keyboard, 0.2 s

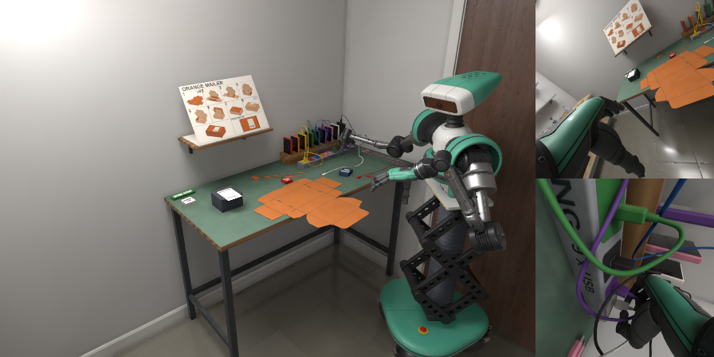R 520 855 2383, 72 49 50, -59 4 81, 3, tips 17 35 106, 18 60 107, 6 46 63, -10 43 56, -22 41 51. L 409 635 1209, -23 96 14, 82 27 -50, 96, tips 15 12 123, 21 -106 124, 4 -106 125, -13 -107 122, -28 -104 102. Base. Camera 1763, -2 42 91, 100 4 0

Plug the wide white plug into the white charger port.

R> r1 x3 thumb 0 2 -1 index 0 -2 -1
